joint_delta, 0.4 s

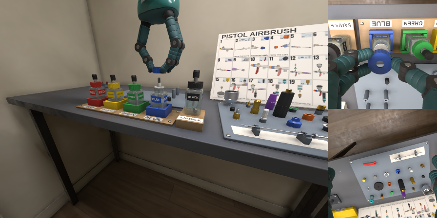R joints 147 71 -74 120 129 -98 -5, 352 -119 259, 0 0 -100, 0 100 0, 126, tips 0 -75 146, 12 74 147, -12 74 147. L joints 151 87 -109 130 -67 79 165, 392 221 127, -1 1 -100, -15 99 1, 23, tips 0 19 145, 12 -20 147, -12 -21 146. Torso joints 359. Base. Head 34 20. Camera 169 52 120, 77 53 -35, 56 -83 0

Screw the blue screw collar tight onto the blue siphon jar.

L493501499503495494498485t500479491i500517494m500515495 B500500500
